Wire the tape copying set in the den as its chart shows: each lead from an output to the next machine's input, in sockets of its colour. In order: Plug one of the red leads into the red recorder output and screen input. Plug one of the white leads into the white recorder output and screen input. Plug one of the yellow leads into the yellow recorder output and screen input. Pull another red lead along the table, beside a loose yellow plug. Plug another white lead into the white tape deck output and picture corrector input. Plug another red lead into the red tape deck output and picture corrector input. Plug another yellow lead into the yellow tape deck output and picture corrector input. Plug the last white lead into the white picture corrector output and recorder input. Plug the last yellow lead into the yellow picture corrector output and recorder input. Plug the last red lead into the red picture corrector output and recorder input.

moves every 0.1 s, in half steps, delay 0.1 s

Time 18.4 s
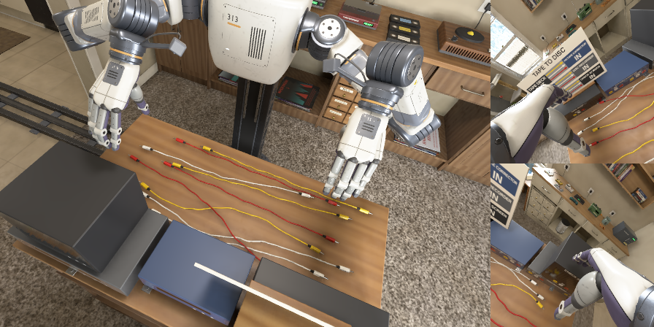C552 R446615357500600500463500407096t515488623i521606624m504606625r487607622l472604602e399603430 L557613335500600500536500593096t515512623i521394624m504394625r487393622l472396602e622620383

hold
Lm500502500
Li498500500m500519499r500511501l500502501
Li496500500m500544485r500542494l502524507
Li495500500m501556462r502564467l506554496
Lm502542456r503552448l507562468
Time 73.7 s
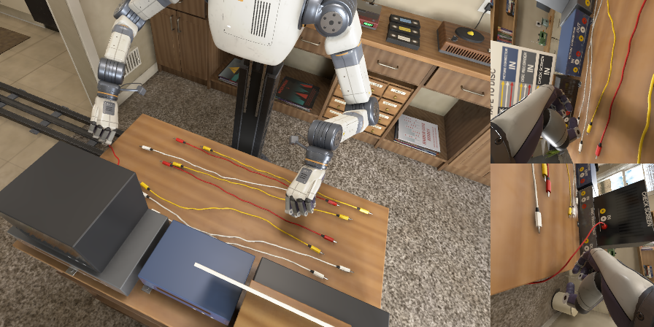C552 R397683405451585479540500408010t518529606i518565607m507543574r490540566l479539559e403634518 L556669338533585459578500562005t518467606i518438608m506457574r490460566l479461559e614652428

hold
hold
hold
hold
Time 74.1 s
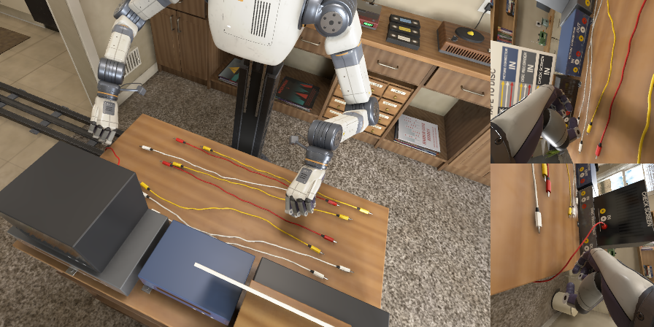C552 R397683405451585479540500408010t518529606i518565607m507543574r490540566l479539559e403634518 L556669338533585459578500562005t518467606i518438608m506457574r490460566l479461559e614652428

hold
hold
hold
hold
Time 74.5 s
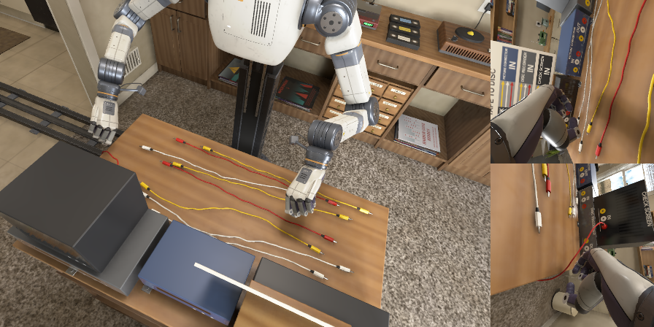C552 R397683405451585479540500408010t518529606i518565607m507543574r490540566l479539559e403634518 L556669338533585459578500562005t518467606i518438608m506457574r490460566l479461559e614652428

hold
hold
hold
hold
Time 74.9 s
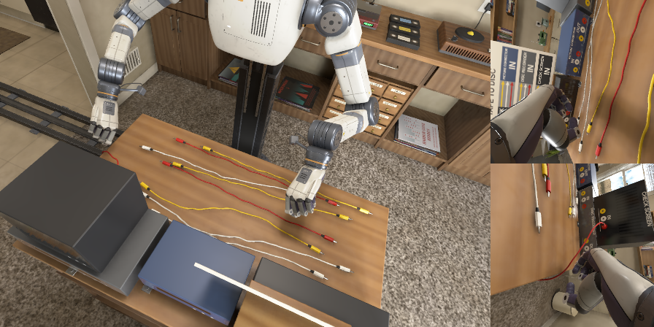C552 R397683405451585479540500408010t518529606i518565607m507543574r490540566l479539559e403634518 L556669338533585459578500562005t518467606i518438608m506457574r490460566l479461559e614652428

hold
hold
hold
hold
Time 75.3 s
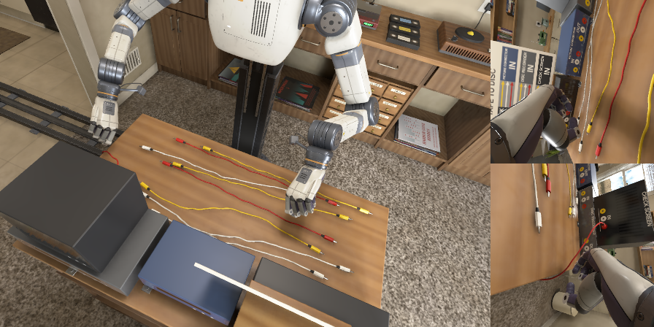C552 R397683405451585479540500408010t518529606i518565607m507543574r490540566l479539559e403634518 L556669338533585459578500562005t518467606i518438608m506457574r490460566l479461559e614652428

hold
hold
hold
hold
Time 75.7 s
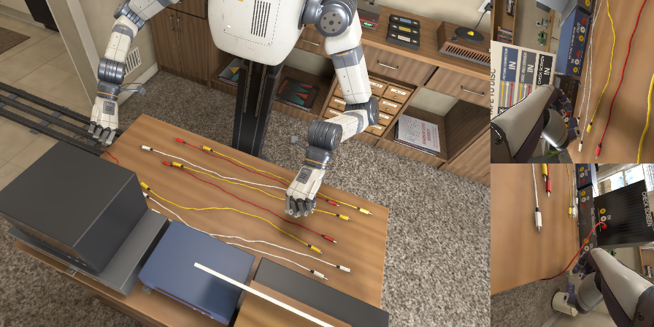C552 R397683405451585479540500408010t518529606i518565607m507543574r490540566l479539559e403634518 L556669338533585459578500562005t518467606i518438608m506457574r490460566l479461559e614652428

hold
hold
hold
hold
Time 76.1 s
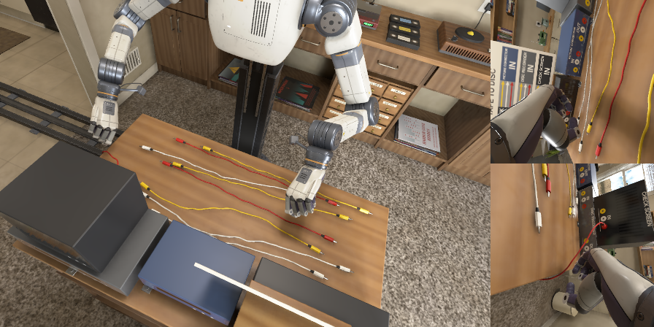C552 R397683405451585479540500408010t518529606i518565607m507543574r490540566l479539559e403634518 L556669338533585459578500562005t518467606i518438608m506457574r490460566l479461559e614652428

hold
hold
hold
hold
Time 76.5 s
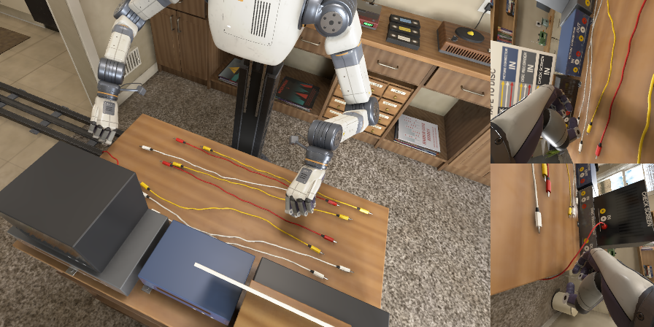C552 R397683405451585479540500408010t518529606i518565607m507543574r490540566l479539559e403634518 L556669338533585459578500562005t518467606i518438608m506457574r490460566l479461559e614652428

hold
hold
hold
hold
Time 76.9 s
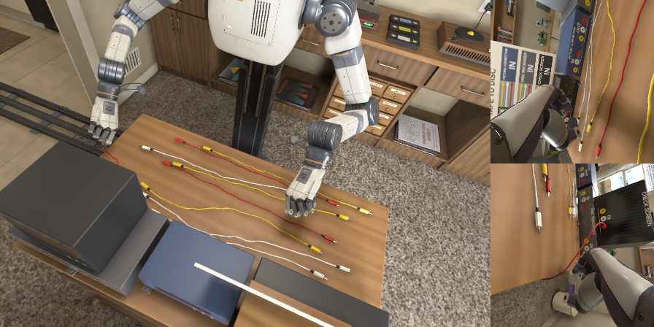C552 R397683405451585479540500408010t518529606i518565607m507543574r490540566l479539559e403634518 L556669338533585459578500562005t518467606i518438608m506457574r490460566l479461559e614652428

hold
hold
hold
R500500500500502498500t500499500i500501500
R492498504500506492500t499494500i499505500
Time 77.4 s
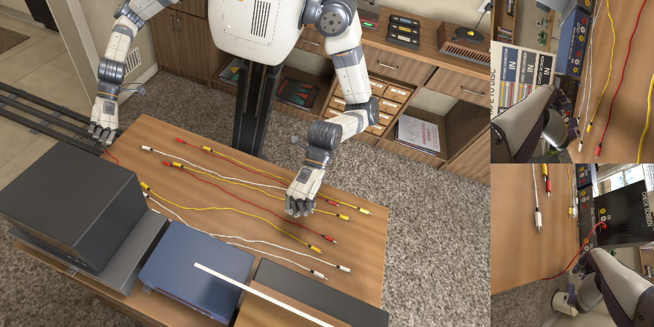C552 R397683405452585479540500408010t518529606i518565607m507543574r490540566l479539559e403634518 L556669338533585459578500562005t518467606i518438608m506457574r490460566l479461559e614652428

R484498508498510486500
R474498512498514478500
R468498517495518470500t500499500 L500500500
R462498519495522466500
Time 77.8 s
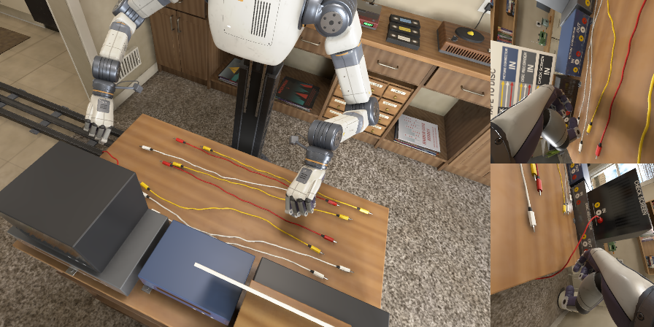C552 R394683407460590481533495406018t517524606i517570607m507543574r490540566l479539559e403632519 L556669338533585459578500562005t518467606i518438608m506457574r490460566l479461559e614652428

R462498521495522464500
R460498519497522464500
R462498519497522466500
R464500519495522466500
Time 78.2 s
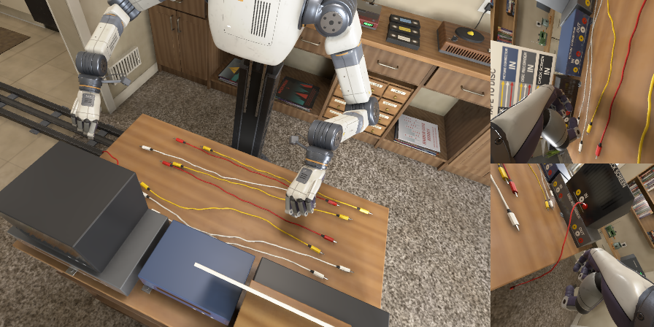C552 R386683411482597483515486402018t517524606i517570607m507543574r490540566l479539559e399624523 L556669338533585459578500562005t518467606i518438608m506457574r490460566l479461559e614652428

R466502519495522466500
R466506519495522466500
R468510517495522466500
R474516514495522464500
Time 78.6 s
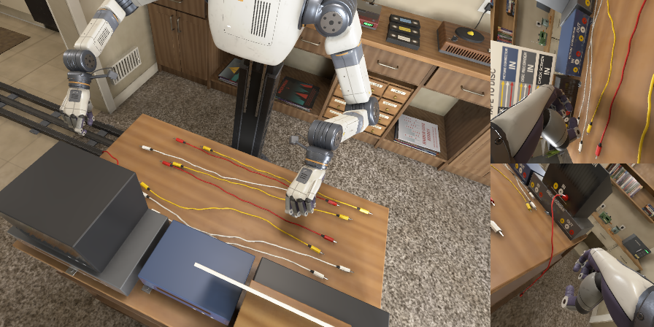C552 R381684415502598482496482402018t517524606i517570607m507543574r490540566l479539559e398622524 L556669338533585459578500562005t518467606i518438608m506457574r490460566l479461559e614652428

R478520514497522464500
R482524512497522466500
R486530510495522466500
R494538508495522466500
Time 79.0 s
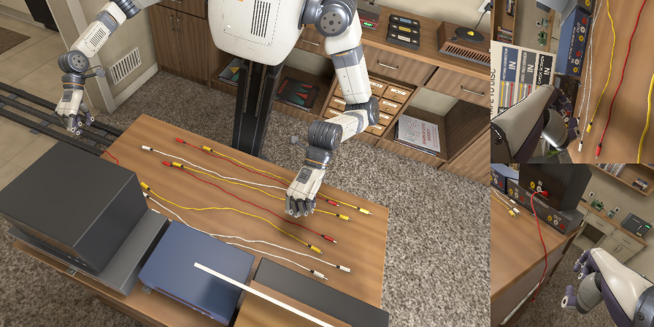C552 R378689417522595477478482404018t517524606i517570607m507543574r490540566l479539559e401626524 L556669338533585459578500562005t518467606i518438608m506457574r490460566l479461559e614652428

R498546508495522464500
R504552506497522466500
R508558504497522466500
R510558502497524466500
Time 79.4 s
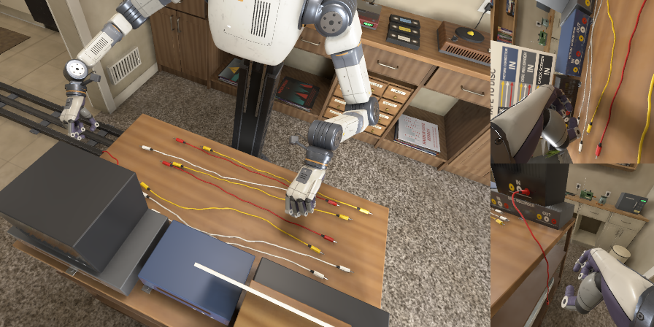C552 R379698418540587471460488409018t517524606i517570607m507543574r490540566l479539559e406635522 L556669338533585459578500562005t518467606i518438608m506457574r490460566l479461559e614652428

R510558502495522466500
R510558502495522466500
R510554502495520468500
R510544502498516476500
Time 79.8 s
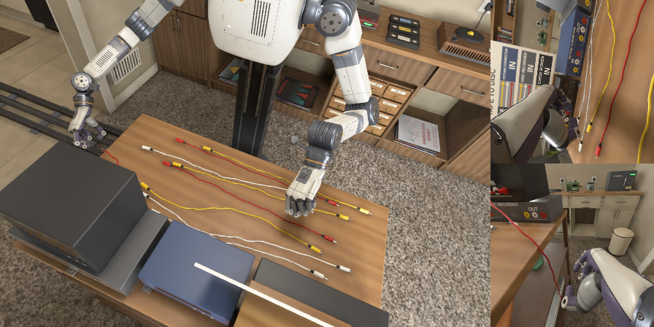C552 R381707418552577462447495416018t517524606i517570607m507543574r490540566l479539559e412642519 L556669338533585459578500562005t518467606i518438608m506457574r490460566l479461559e614652428

R508530500500512484500
R504518500500506492500
hold
hold
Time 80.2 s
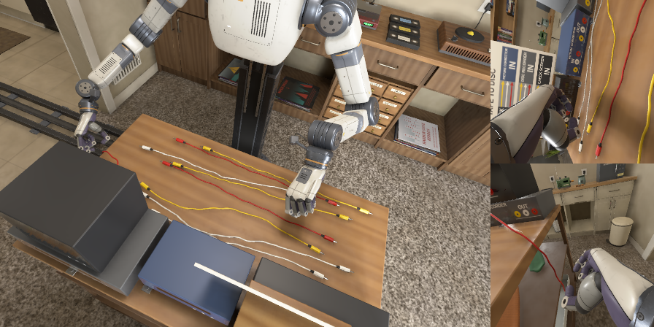C552 R382713418557571458441500419018t517524606i517570607m507543574r490540566l479539559e416647516 L556669338533585459578500562005t518467606i518438608m506457574r490460566l479461559e614652428

R500498500500500500500
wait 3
R506516486
R511532472
R519546458
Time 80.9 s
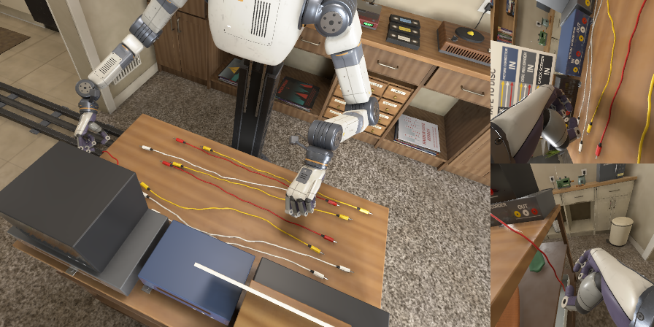C552 R383713417557571458441500419018t517524606i517570607m507543574r490540566l479539559e416647515 L556669338533585459578500562005t518467606i518438608m506457574r490460566l479461559e614652428

R519546456
R519542460
R513536468
R508522482
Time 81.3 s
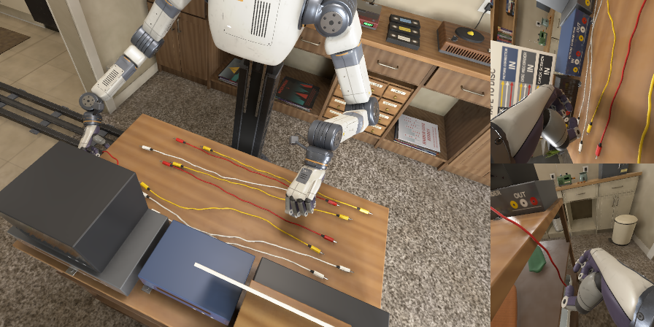C552 R386722409557570458441500419018t517524606i517570607m507543574r490540566l479539559e419652505 L556669338533585459578500562005t518467606i518438608m506457574r490460566l479461559e614652428

hold
hold
hold
hold
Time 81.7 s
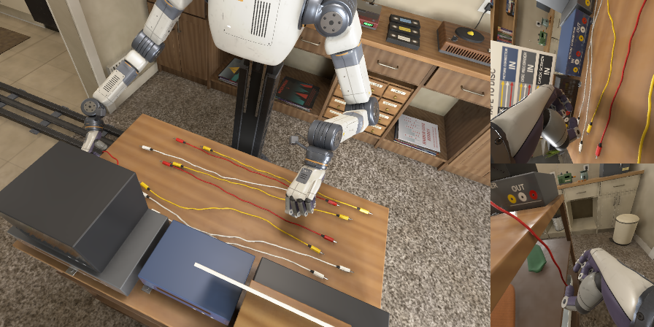C552 R387724407557571458441500419018t517524606i517570607m507543574r490540566l479539559e419654502 L556669338533585459578500562005t518467606i518438608m506457574r490460566l479461559e614652428

hold
R506506494
R512510490
R518514486
R518514484
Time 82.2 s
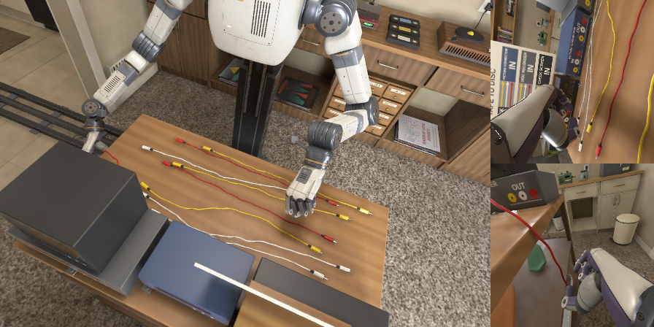C552 R389726406557571458441500419018t517524606i517570607m507543574r490540566l479539559e420654501 L556669338533585459578500562005t518467606i518438608m506457574r490460566l479461559e614652428

R518516484
R518514484
R518514486
R516514488
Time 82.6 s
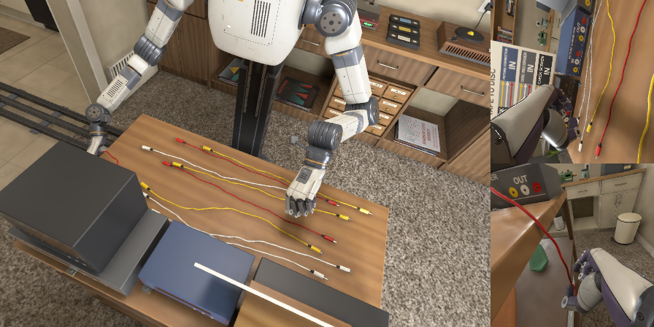C552 R392728403557571458441500419018t517524606i517570607m507543574r490540566l479539559e422656498 L556669338533585459578500562005t518467606i518438608m506457574r490460566l479461559e614652428

R510508494
hold
hold
R500500500
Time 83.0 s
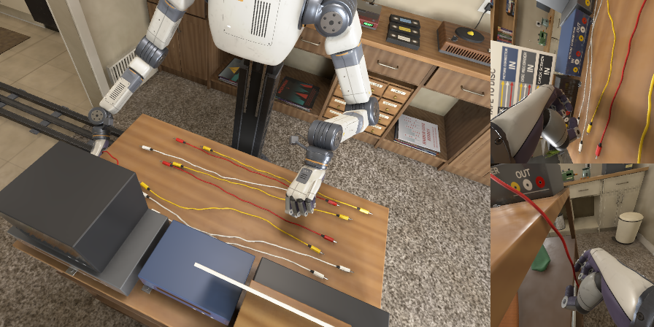C552 R394730401557571458441500419018t517524606i517570607m507543574r490540566l479539559e423657497 L556669338533585459578500562005t518467606i518438608m506457574r490460566l479461559e614652428

hold
Rt501505500i501495500
hold
hold
Rt500502500i500495500
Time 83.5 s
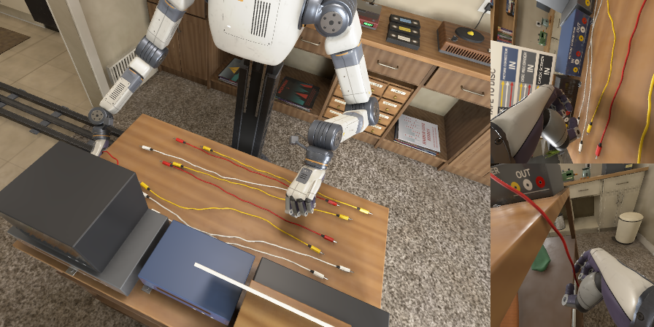C552 R394730401557571458441500419012t518528606i518566607m507543574r490540566l479539559e423657497 L556669338533585459578500562005t518467606i518438608m506457574r490460566l479461559e614652428

hold
Rt499502500i500495500
Rt500503500i501495500
Rt500503500i501495500
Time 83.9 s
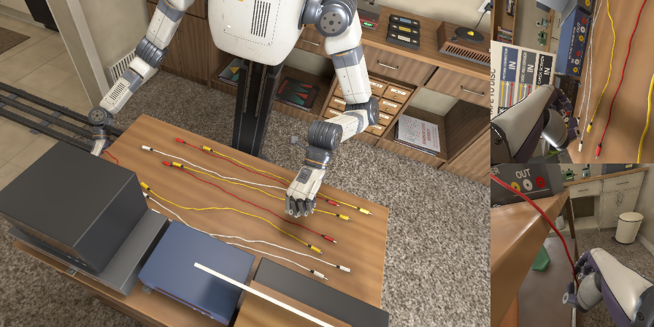C552 R394730401557571458441500419006t517531606i518560608m507543574r490540566l479539559e423657497 L556669338533585459578500562005t518467606i518438608m506457574r490460566l479461559e614652428

Rt500503500i500495500
Rt500503500i500495500
Rt500503500i500495500
Rt500503500i501495500
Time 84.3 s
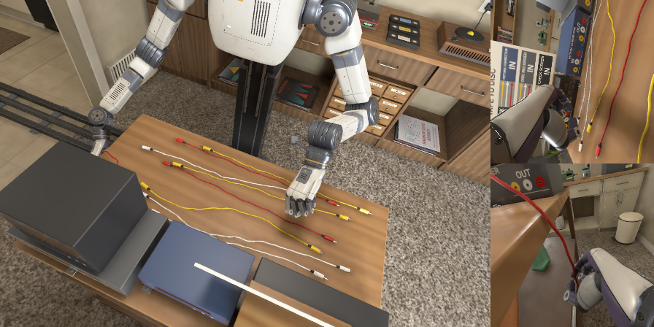C552 R394730401557571458441500419000t517534607i519554608m507543574r490540566l479539559e423657497 L556669338533585459578500562005t518467606i518438608m506457574r490460566l479461559e614652428

Rt500504500
Rt500504500
Rt500504500
Rt500504500
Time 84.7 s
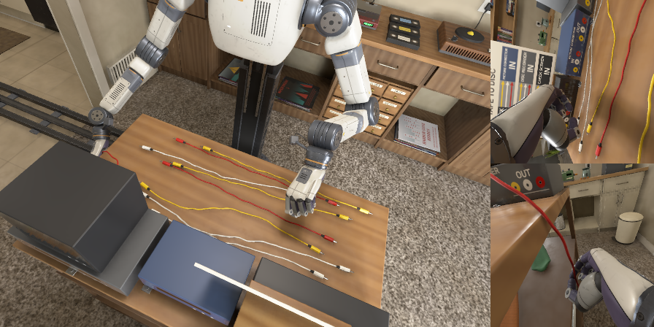C552 R394730401557571458441500419000t517539607i520551608m507543574r490540566l479539559e423657497 L556669338533585459578500562005t518467606i518438608m506457574r490460566l479461559e614652428

Rt500505500i500496499
Rt500505499
Rt500506499
Rt501506499
Rt501506499
Rt501504497i501496497
Rt502509494i502491494m500500498r500501498l500500499
Rt503514490i503486490m500500497r500500497l500500497
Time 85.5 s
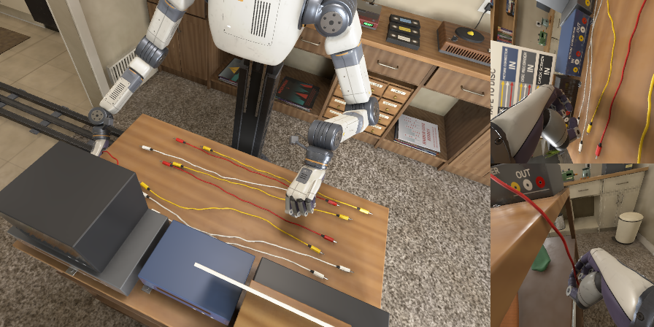C552 R394730401557571458441500419000t517541608i519551609m507543574r490540566l479539559e423657497 L556669338533585459578500562005t518467606i518438608m506457574r490460566l479461559e614652428

Rt504518487i504484487m500500497r500500497l501500497
Rm500500497r500500497
Rt503517488m500500497r500500497l501501498
Rm500500497r500500497l501501498
Ri504484488m500500497r500500497l500500498
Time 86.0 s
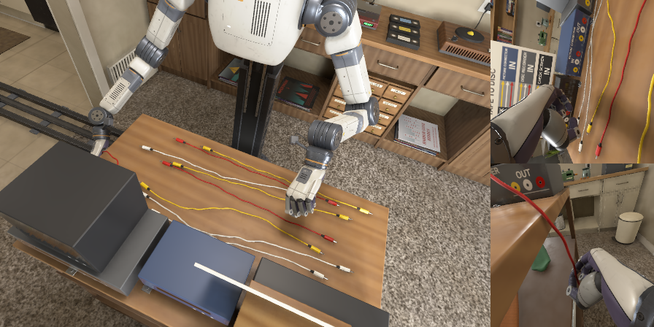C552 R394730401557571458441500419000t517542607i519551608m507543569r490540561l479540555e423657497 L556669338533585459578500562005t518467606i518438608m506457574r490460566l479461559e614652428

R492494504m500500497r500501497l500500498
R476484512m500500497l500500498e482488512
R462474521m500500497r500501498l500501498
R457470527m500501498r500501498l500501498
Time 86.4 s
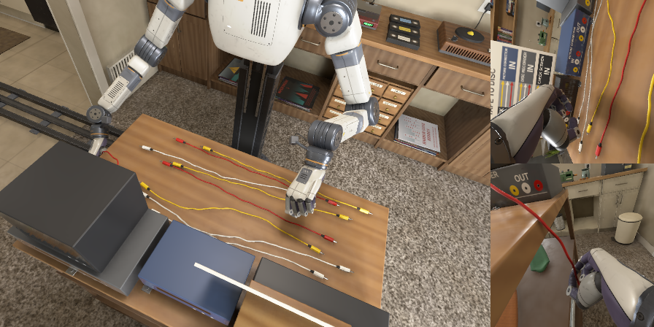C552 R390727403557571458441500419000t517542607i519551608m507543565r490541558l479540553e421655499 L556670338533585459578500562005t518467606i518438608m506457574r490460566l479461559e614652428

R457468529m500501498
R455466529r499501499l500501499
R455464527m500501499r499501499
R456462525
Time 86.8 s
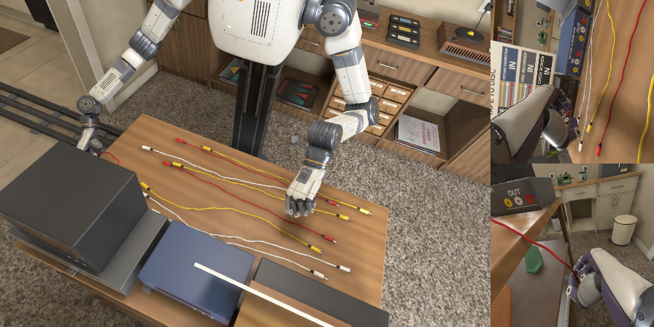C552 R383722408557571458441500419000t517542607i519551608m507544563r490542556l478541551e417652502 L556669338533585459578500562005t518467606i518438608m506457574r490460566l479461559e614652428

R458460525r500501499
R462456525500498498500
R464448523
R466442523498496498500
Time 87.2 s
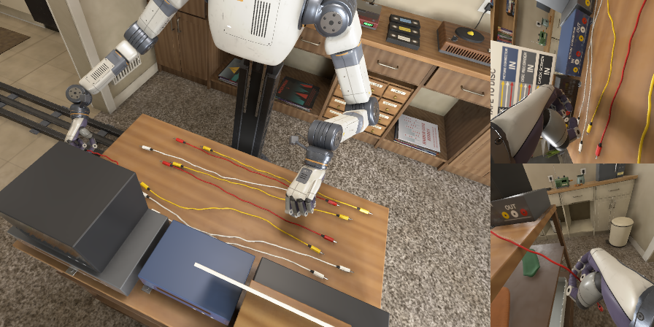C552 R375714413557570458441500419000t517542607i519551608m507545563r490543556l478542551e413648506 L556669338533585459578500562005t518467606i518438608m506457574r490460566l479461559e614652428

R470436521
R474430518498496498500e471462531
R478428514498496498500
R482426514498494496500
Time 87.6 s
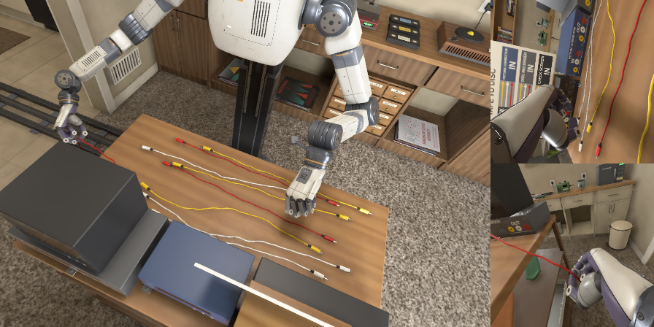C552 R369699417559569459443500418000t517542607i519551608m507545563r490543556l478542551e406640513 L556669338533585459578500562005t518467606i518438608m506457574r490460566l479461559e614652428

R484426512
R484424512498494496500
R488426510
R490424508498494498500
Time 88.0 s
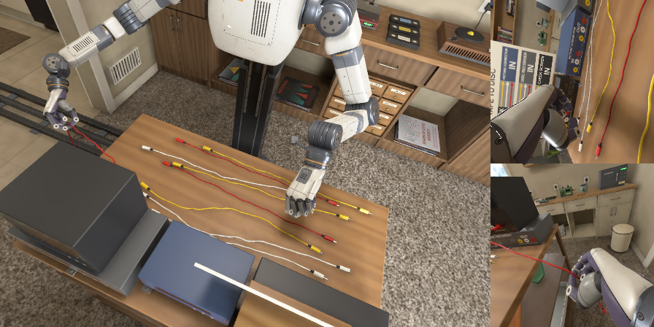C552 R366685419562568460446500416000t517542607i519551608m507545563r490543556l478542551e403634517 L556669338533585459578500562005t518467606i518438608m506457574r490460566l479461559e614652428

R496422506498496498500
R502422504498494498500e480458522
R508424500
R512422496500494498500
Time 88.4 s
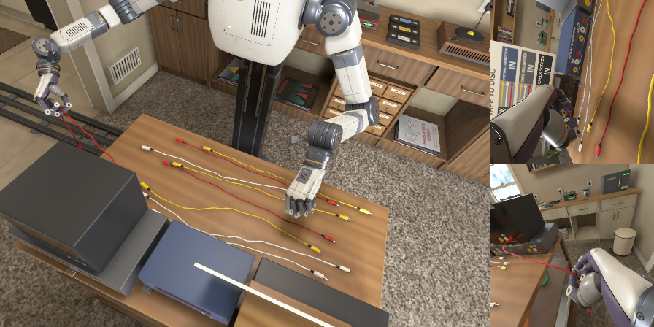C552 R366671420563567461448499414000t517542607i519551608m507545563r490543556l478542551e400628521 L556669338533585459578500562005t518467606i518438608m506457574r490460566l479461559e614652428

R516424494500496496500
R518424492498496496500
R520428492498496498500
R522426492498496498500
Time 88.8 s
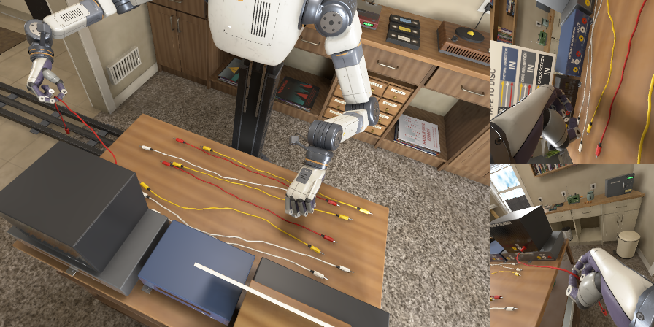C552 R369657419565566463451500413000t517542607i519551608m507545563r490543556l478542551e397621524 L556669338533585459578500562005t518467606i518438608m506457574r490460566l479461559e614652428

R524426492500496498500e488466510
R524426492500496498500e488466510
R522426492500494498500
R522426492
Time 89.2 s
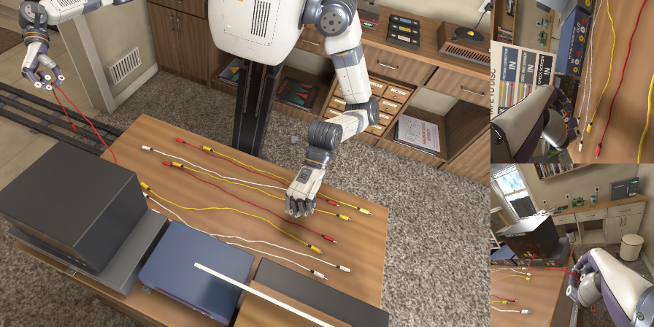C552 R374643418567565464453500412000t517542607i519551608m507545563r490543556l478542551e395615526 L556670338533585459578500562005t518467606i518438608m506457574r490460566l479461559e614652428

R520430492498496498500
R518442492498496498500
R512460496
hold
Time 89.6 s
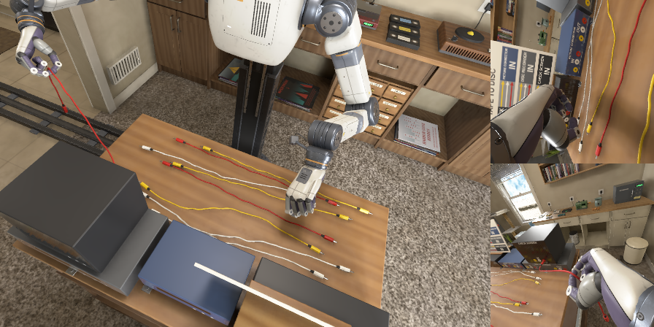C552 R378629416569564466455500410000t517542607i519551608m507545563r490543556l478542551e393611526 L556669338533585459578500562005t518467606i518438608m506457574r490460566l479461559e614652428

R500494500
hold
hold
hold
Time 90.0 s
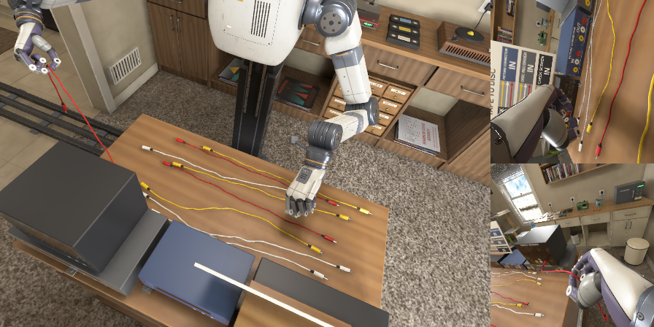C552 R378629416569564466456500410000t517542607i519551608m507545563r490543556l478542551e393611526 L556669338533585459578500562005t518467606i518438608m506457574r490460566l479461559e614652428

hold
hold
hold
R500500500
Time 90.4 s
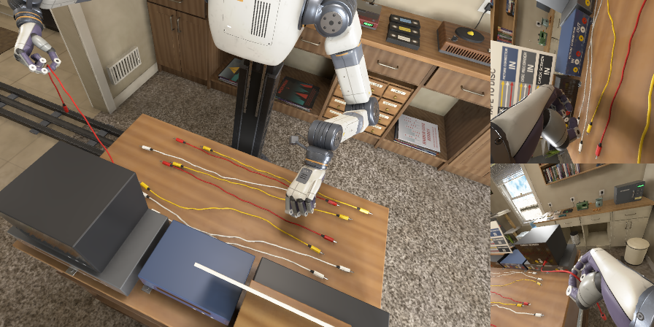C552 R378629416569564466456500410000t517542607i519551608m507545563r490543556l478542551e393611526 L556669338533585459578500562005t518467606i518438608m506457574r490460566l479461559e614652428

hold
hold
hold
hold
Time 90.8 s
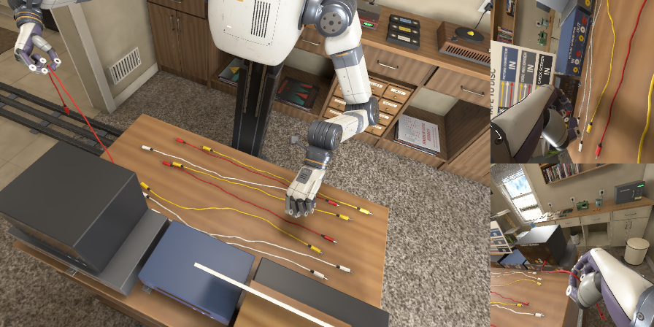C552 R378629416569564466456500410000t517542607i519551608m507545563r490543556l478542551e393611526 L556669338533585459578500562005t518467606i518438608m506457574r490460566l479461559e614652428

hold
hold
hold
hold
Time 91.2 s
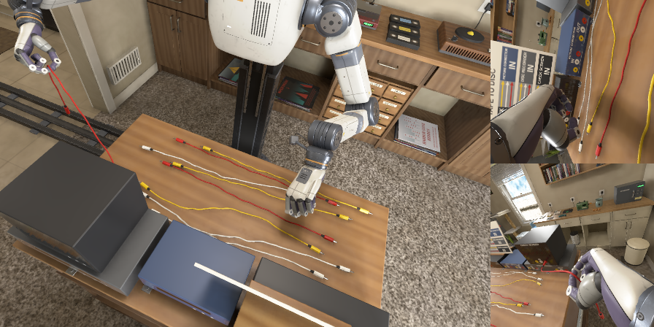C552 R378629416569564466456500410000t517542607i519551608m507545563r490543556l478542551e393611526 L556669338533585459578500562005t518467606i518438608m506457574r490460566l479461559e614652428

hold
hold
hold
hold
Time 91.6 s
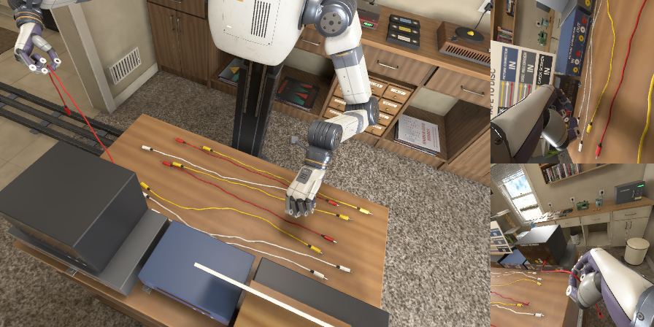C552 R378629416569564466456500410000t517542607i519551608m507545563r490543556l478542551e393611526 L556669338533585459578500562005t518467606i518438608m506457574r490460566l479461559e614652428

hold
hold
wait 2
R520488492
R540476481500498502500
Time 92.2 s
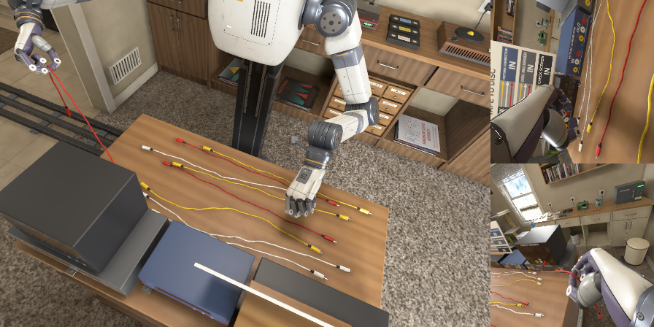C552 R378629416569564466456500410000t517542607i519551608m507545563r490543556l478542551e393611526 L556669338533585459578500562005t518467606i518438608m506457574r490460566l479461559e614652428

R555466471502496502500e488474496
R561464467502496502500e484468492
R565462467502496502500e484466492
R565464467500496502500
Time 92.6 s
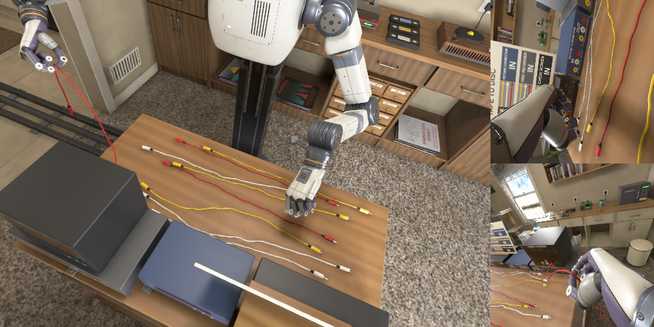C552 R387623411569565468457500410000t517542607i519551608m507545563r490543556l478542551e391607525 L556669338533585459578500562005t518467606i518438608m506457574r490460566l479461559e614652428

R565468463500496502500
R563478459500496502500
R557490455500496502500
R547502455500496500500
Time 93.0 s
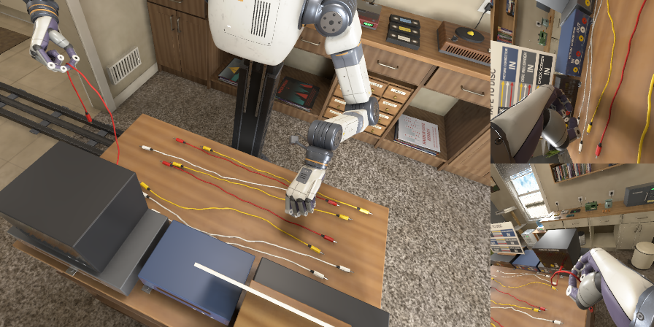C552 R400617404568566470460500408000t517542607i519551608m507545563r490543556l478542551e388600522 L556669339533585459578500562005t518467606i518438608m506457574r490460566l479461559e614652428

R539514455500496500500
R535522455500496500500
R531528457
R527532455500498500500e483408434
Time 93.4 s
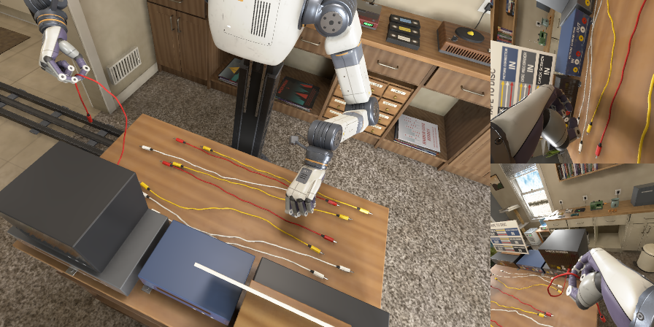C552 R409620395569567473463500407000t517542607i519551608m507545563r490543556l478542551e382581512 L556669338533585459578500562005t518467606i518438608m506457574r490460566l479461559e614652428

R525532456500498500500
R527534453500496500500
R527532455
R527532455498498500500
